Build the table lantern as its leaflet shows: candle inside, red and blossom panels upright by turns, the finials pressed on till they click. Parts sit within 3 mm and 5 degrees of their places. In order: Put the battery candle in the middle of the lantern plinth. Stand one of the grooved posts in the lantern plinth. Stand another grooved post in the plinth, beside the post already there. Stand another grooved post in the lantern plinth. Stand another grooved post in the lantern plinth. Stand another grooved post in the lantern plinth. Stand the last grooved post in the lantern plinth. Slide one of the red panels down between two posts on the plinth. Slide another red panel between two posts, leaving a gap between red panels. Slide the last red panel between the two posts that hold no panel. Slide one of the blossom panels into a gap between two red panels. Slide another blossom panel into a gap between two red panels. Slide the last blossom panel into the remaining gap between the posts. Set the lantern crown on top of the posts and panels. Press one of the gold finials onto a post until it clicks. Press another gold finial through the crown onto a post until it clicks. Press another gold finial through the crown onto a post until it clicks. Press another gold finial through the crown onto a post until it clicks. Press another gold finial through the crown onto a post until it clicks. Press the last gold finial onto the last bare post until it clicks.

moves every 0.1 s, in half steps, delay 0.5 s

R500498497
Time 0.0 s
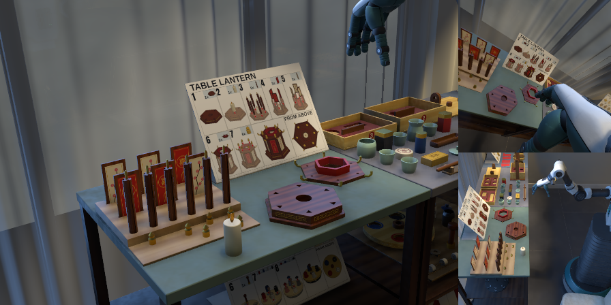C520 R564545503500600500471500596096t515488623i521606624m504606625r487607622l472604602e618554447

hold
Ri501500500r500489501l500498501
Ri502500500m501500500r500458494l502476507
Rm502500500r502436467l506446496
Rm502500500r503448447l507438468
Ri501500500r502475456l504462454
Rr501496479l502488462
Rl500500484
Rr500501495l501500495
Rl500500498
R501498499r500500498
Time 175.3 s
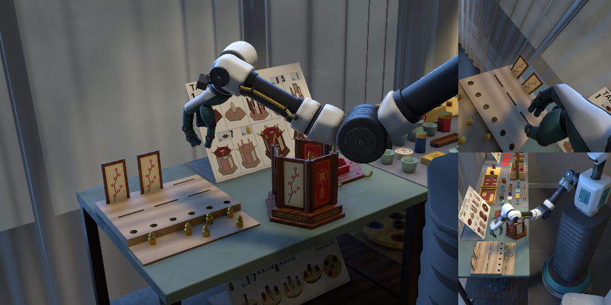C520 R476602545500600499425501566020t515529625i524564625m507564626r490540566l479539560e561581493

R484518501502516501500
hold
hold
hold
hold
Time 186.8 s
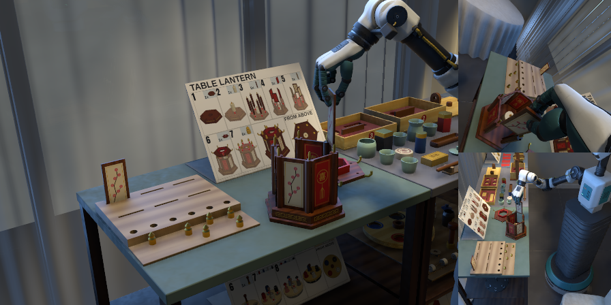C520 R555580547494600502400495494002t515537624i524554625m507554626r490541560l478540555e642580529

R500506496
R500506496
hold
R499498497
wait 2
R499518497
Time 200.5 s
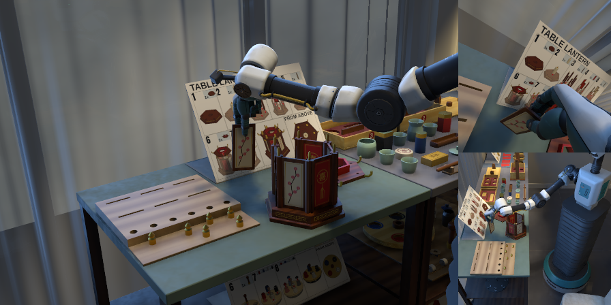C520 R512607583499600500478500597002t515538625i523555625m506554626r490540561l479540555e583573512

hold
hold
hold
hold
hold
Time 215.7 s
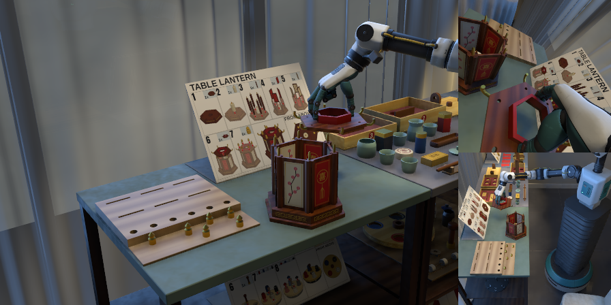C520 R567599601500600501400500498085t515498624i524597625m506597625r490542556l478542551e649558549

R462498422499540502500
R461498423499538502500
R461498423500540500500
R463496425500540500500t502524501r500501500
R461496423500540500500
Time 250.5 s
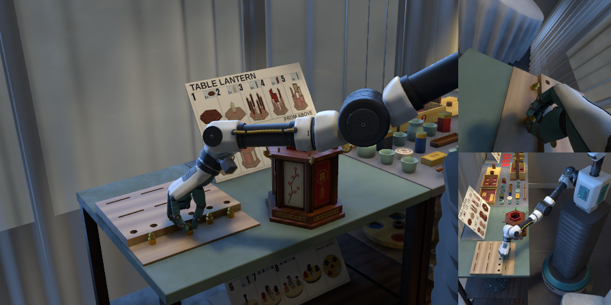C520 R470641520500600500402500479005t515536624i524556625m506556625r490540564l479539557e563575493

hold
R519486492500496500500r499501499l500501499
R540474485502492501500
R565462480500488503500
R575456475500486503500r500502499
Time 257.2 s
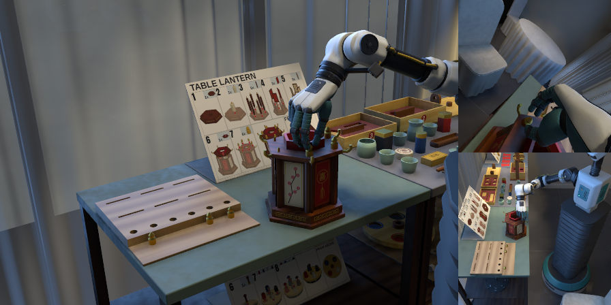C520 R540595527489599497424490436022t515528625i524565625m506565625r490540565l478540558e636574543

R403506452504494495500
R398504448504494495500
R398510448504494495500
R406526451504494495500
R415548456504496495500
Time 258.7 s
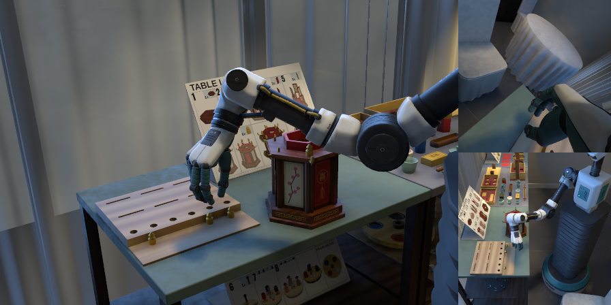C520 R484620501501600499432500427022t515528625i524565625m506565625r490540566l479539560e569584488

R502500501502500501500
hold
hold
R501496498 B503500500
B510500500
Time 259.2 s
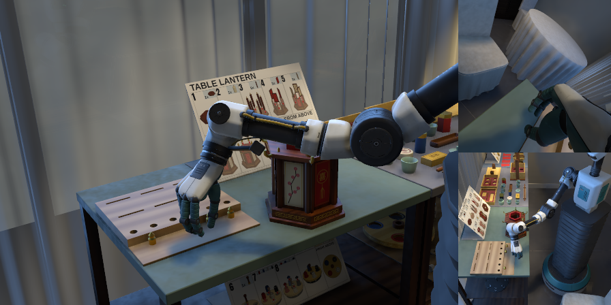C520 R480632499500600500432500427022t515528625i524565625m506565625r490540566l479539560e567581487

B520499500
B529498500
B536498500
B540498500
B541498500
B540498500
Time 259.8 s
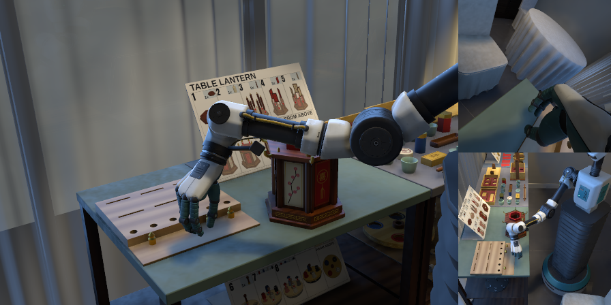C520 R479632500500600500432500427022t515528625i524565625m506565625r490540566l479539560e563581489

B536499500
B529499500
B520499500
B511499500
hold
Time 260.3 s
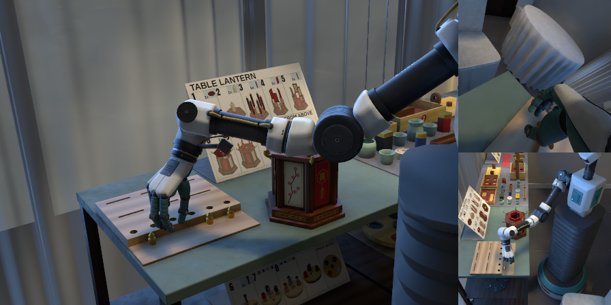C520 R459633507500600500432500427022t515528625i524565625m506565625r490540566l479539560e544581496

hold
hold
hold
hold
hold
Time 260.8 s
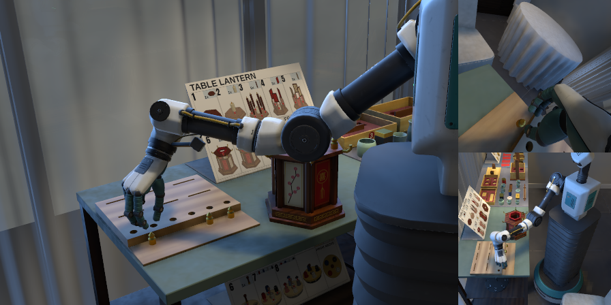C520 R449632511500600500432500427022t515528625i524565625m506565625r490540566l479539560e536582499

hold
hold
R505510497
R505526497
R504538498
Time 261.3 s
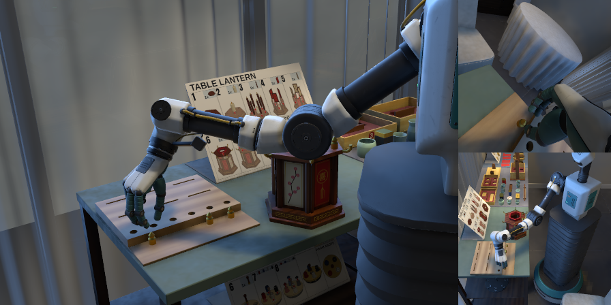C520 R449632511500600500432500427022t515528625i524565625m506565625r490540566l479539560e536581499

R501538498
R501530498
R502520497
R502508497
hold
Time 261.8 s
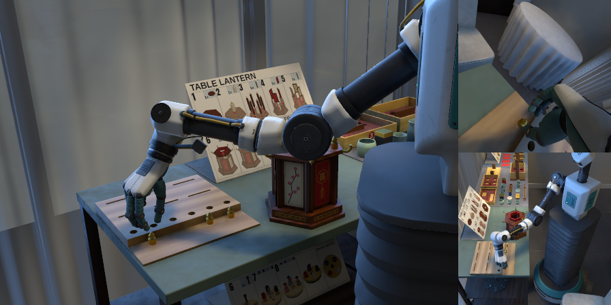C520 R450636511500600500432500427022t515528625i524565625m506565625r490540566l479539560e536582499

hold
hold
hold
hold
hold
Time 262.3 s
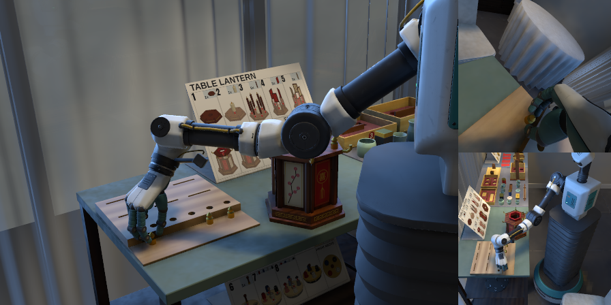C520 R450642511500600500432500427022t515528625i524565625m506565625r490540566l479539560e536581500

R502496497
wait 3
Rt500506500i500496500m500495500
hold
Rt500506500i500495500m500495500
Rt500506500i500495500m500495500
Rt500506500i500495500m500495500
Rt500504500i500495500m500499500
Rt500500499i500495500
Rt500500499i500495500
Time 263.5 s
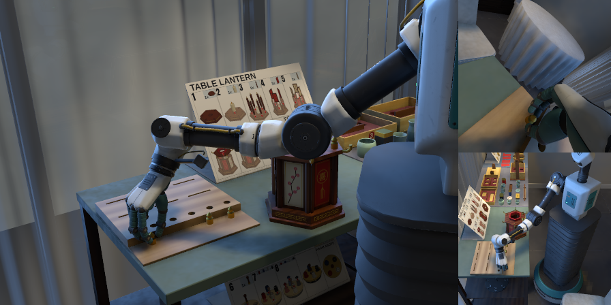C520 R450642511500600500432500427014t515533625i524562625m506561626r490540566l479539560e536581500

Rt500503499m500498499
Rt501509498i499499499m500496498r500500499l500500499
Rt501510498r500500497l500500498
Rm500497499l500500497
R502490497t500507498i500498499r500500497
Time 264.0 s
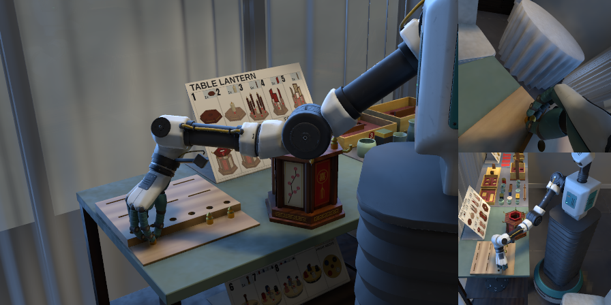C520 R450642511500600500432500427007t515535625i524554626m506559626r490540566l479539560e536581500

R502476497m500496499r500500497l501501498
R501462498i499497499m500495498l500501498
R501458498
R501466498r499501498l500501498
R501480496
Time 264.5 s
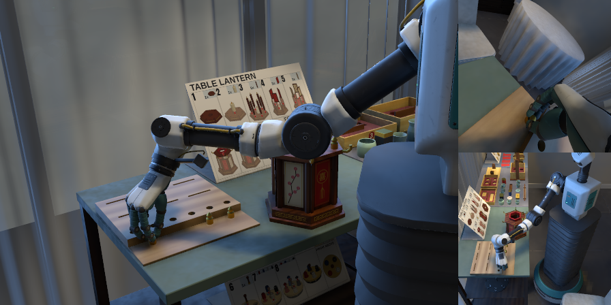C520 R450642511500600500432500427005t515538625i524555625m506559626r491540564l479539557e536581500

hold
Rr500501499
hold
R502494501
R502484517500502503500
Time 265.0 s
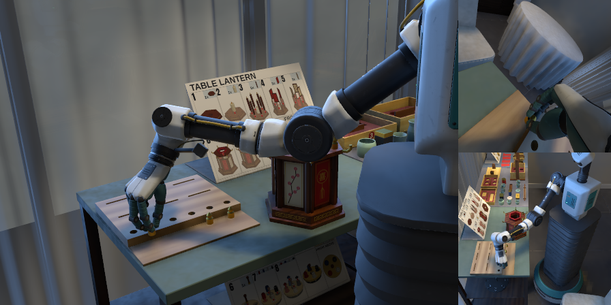C520 R450635511500600500432500427004t515538625i523555625m506559626r490541560l479540554e537582499

R502472537499506504500
R502454562499510507500
R502442581498512509500
R508432590499512512500
R512428591499512512500
R519426589499512512500
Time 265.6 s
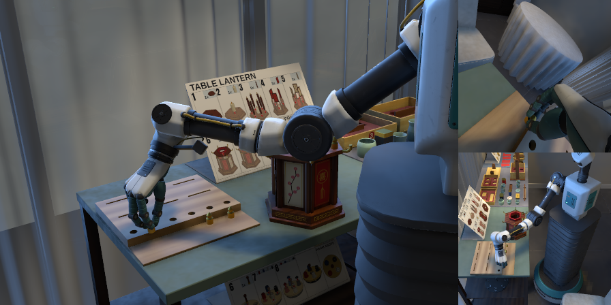C520 R450632514499600500431499428004t515538625i523554625m506559626r490542559l479541554e537582501

R524424585498510509500
R537426583497508508500
R546426577495506509500
R564430568494504508500
R578434556492500504500
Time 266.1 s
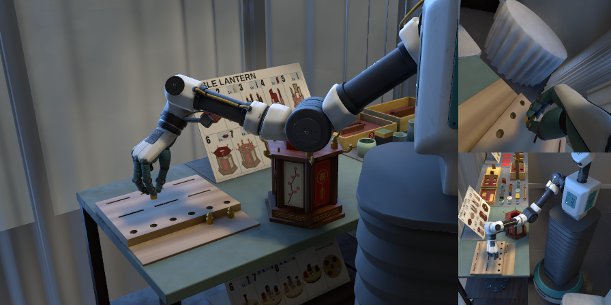C520 R451617536490599499424492435004t515538625i523554625m506559626r490542559l479541554e541581515

R594448536491494498500t500507498i500498499m499494497
R603460518492488494500t500508498r500500499l500500499
R612476497495482491500
R613484480496478489500r500501498
R613494467497472488500
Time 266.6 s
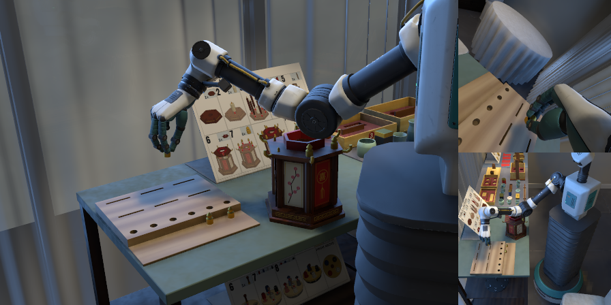C520 R462601553484599497422485439004t515538625i523554625m506559626r490542559l479541554e552580532

R609496459497468488500
R603498456500464490500
R598496453503462492500
R589492455505460497500
R577488457504460501500
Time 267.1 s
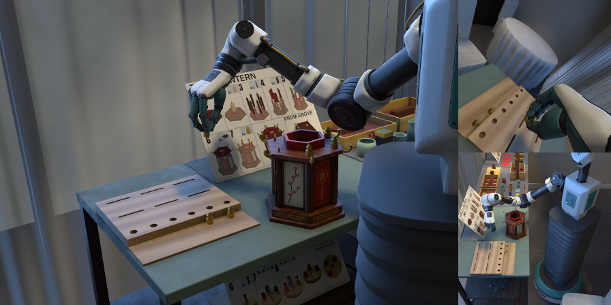C520 R488594554490599491429486430004t515538625i524554625m506559626r490542558l478541553e575581545

R565484462505460504500
R556484465505462507500
R546488470504466508500
R535498474502470507500
R521516483502480504500
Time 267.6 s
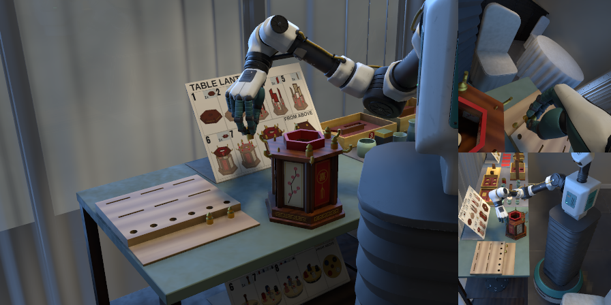C520 R512594544499600492453493412004t515538625i524554625m506559626r490542557l478541553e594575554

R509530492
R500524497
R498510499
hold
hold
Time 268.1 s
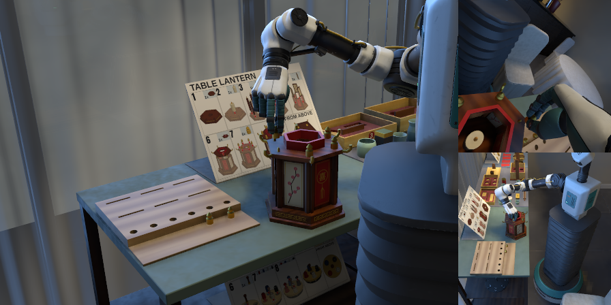C520 R524592537495600495481495402004t515538625i524554625m506559626r490542557l478541553e603568558

hold
hold
hold
R497498498
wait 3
R500502497t499509497i499497499m500492497
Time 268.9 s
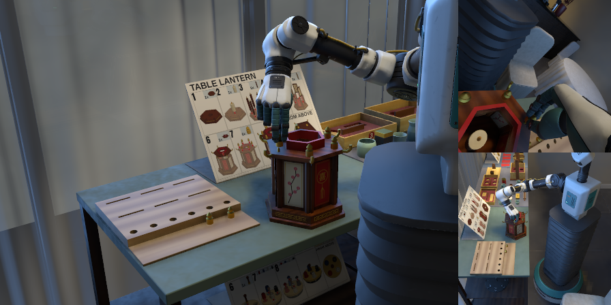C520 R525596537495600496483495402004t515538625i524554625m506559626r490542557l478541553e604570557

R500508497t500512496i499496499m500491496l500501499
R500514497i499495499r500500499
R498516499t500513495m500490495l500501499
R498518499r500501499
R500520497
R501520498500500500500
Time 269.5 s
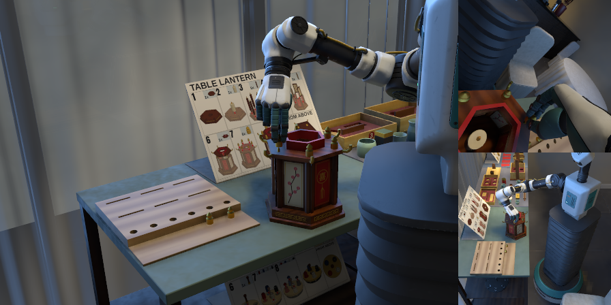C520 R525597537495600496483495402003t515538625i524554625m506559626r490542557l478541553e603571556

R500520500t501512496i499498499m500491496
R500510500t502510497m500494498
R500502500t501508498i500499500r500499501l501499501
R500500500
R498500499i499498499r500499503l501499502
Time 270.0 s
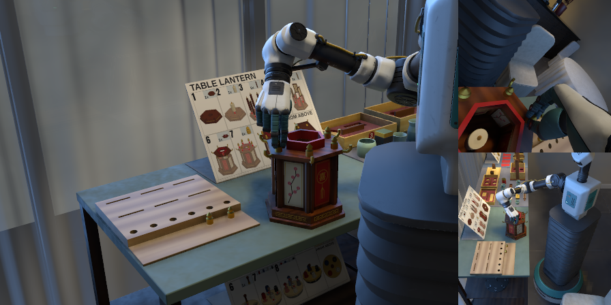C520 R524600537494600495483495402002t514539624i524552625m506559625r490543556l478542551e603573555

Rt501509497
hold
Rt502511496i499496498m500492496r499500499l500500499
Rt501505498i500498499m500496498r500500499l500500499
Rt500499500i500499500m500499500l500500499
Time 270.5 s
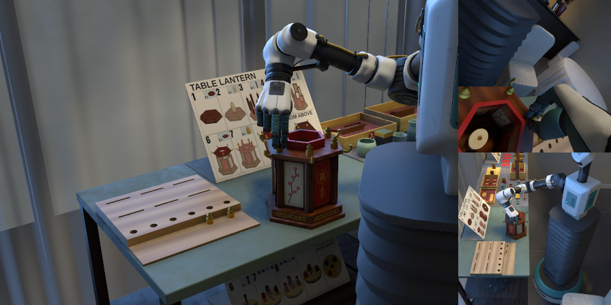C520 R524600537494600495483494402002t515539624i524553625m506560626r490542557l479541552e604573555

Rt500497500i500502500m500502500r500500501l500500501
Rt500496500i500505500m500505500
Rt500490500i500511500m500510500r500500502
Rt500489500i501513500m500510499r500498503l500500502
Rt500493501i500513501m500506500r500498504
Rt501498500i500504501m500498500
